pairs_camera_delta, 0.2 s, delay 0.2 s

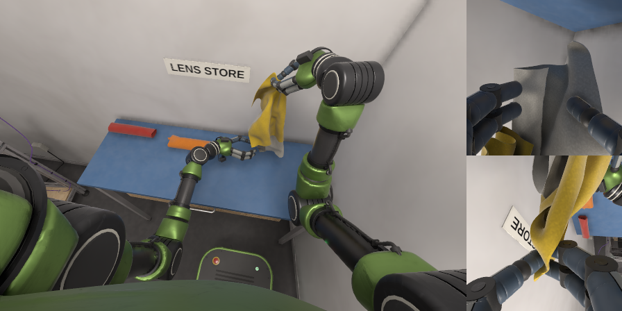R 128 -210 555, -50 -9 86, -43 89 -15, 0, tips 0 -8 146, 12 5 148, -12 4 147. L 76 -35 835, 98 3 18, -10 -73 68, 43, tips 0 30 146, 12 -29 147, -12 -29 147. Base. Camera 1710, 0 -51 -86

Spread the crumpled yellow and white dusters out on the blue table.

R: position x=+0 y=+0 z=+0 thumb thumb_x=+0 thumb_y=+13 thumb_z=-6 index index_x=+0 index_y=-12 index_z=-6 middle middle_x=+0 middle_y=-11 middle_z=-5 | L: position x=+70 y=+3 z=+6 rotation rx=-1.8 ry=+3.3 rz=+2.1 grip=+1 thumb thumb_x=+0 thumb_y=+1 thumb_z=+0 index index_x=+0 index_y=+0 index_z=+0 middle middle_x=+0 middle_y=+0 middle_z=+0 | base forward=+0 left=+0 turn_left=+0.0
